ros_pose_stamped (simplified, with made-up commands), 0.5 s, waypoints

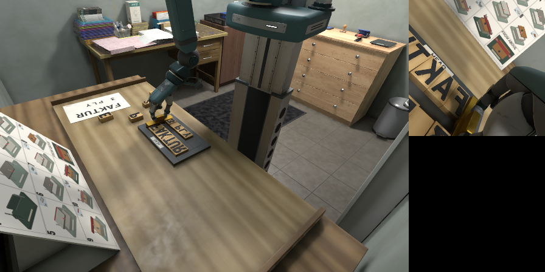R 464 -115 62, 4 -12 -99, 99 -15 6, 16, tips 15 26 125, 15 68 125, 7 45 63. Camera 894 470 534, -60 -51 -62, -67 74 4
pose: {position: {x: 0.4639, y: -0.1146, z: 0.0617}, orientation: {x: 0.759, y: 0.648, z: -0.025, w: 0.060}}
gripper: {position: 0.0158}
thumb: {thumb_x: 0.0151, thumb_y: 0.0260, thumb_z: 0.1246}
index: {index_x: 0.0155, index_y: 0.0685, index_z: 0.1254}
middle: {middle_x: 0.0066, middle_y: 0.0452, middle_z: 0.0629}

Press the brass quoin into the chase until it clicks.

pose: {position: {x: 0.4646, y: -0.1182, z: 0.0519}, orientation: {x: 0.759, y: 0.649, z: -0.038, w: 0.043}}
gripper: {position: 0.0008}
thumb: {thumb_x: 0.0157, thumb_y: 0.0344, thumb_z: 0.1227}
index: {index_x: 0.0165, index_y: 0.0596, index_z: 0.1234}
middle: {middle_x: 0.0066, middle_y: 0.0454, middle_z: 0.0629}
